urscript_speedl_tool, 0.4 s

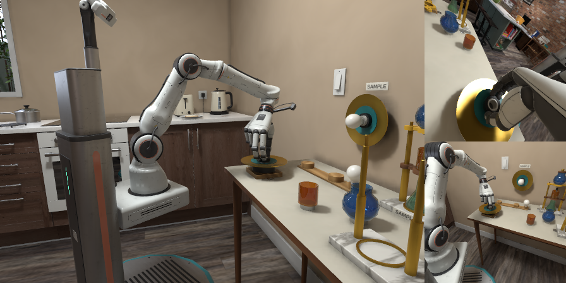R 218 282 1100, 1 100 -1, -54 0 -84, 46, tips 23 31 177, 34 97 178, 9 99 177, -14 61 80, -31 60 72. Base. Camera 366, -1 19 98, 100 3 0

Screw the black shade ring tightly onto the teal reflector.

speedl(in_tool([-0.002, -0.002, 0.002, -0.01, -0.01, 1.98]), a=5)
rq_move(197)
set_thumb([-0.004, 0.000, 0.000])
set_index([0.002, 0.003, 0.001])
set_middle([0.001, 0.001, 0.003])
set_ring([0.000, 0.000, 0.000])
set_little([0.000, 0.000, 0.000])
set_base([0.000, 0.000, 0.000])
